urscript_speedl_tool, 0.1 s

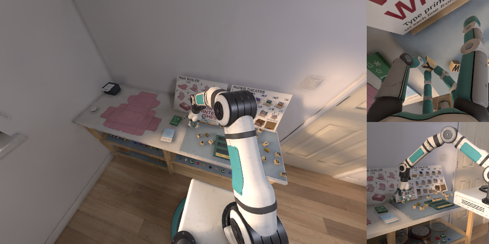R 87 760 583, 0 100 1, -16 1 -99, 24, tips 0 -20 146, 100 -32 140, 13 17 147, -11 14 146, -101 -33 139. Base. Camera 827, 0 78 62, 100 0 0

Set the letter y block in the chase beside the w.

speedl(in_tool([0.225, 0.062, -0.041, 0.12, 0.01, 0.42]), a=5)
rq_move(241)
set_thumb([0.000, 0.000, 0.000])
set_index([-0.026, 0.006, 0.014])
set_middle([0.000, 0.000, 0.000])
set_ring([0.000, 0.014, 0.007])
set_little([-0.012, -0.002, -0.013])
set_base([0.000, 0.000, 0.00])
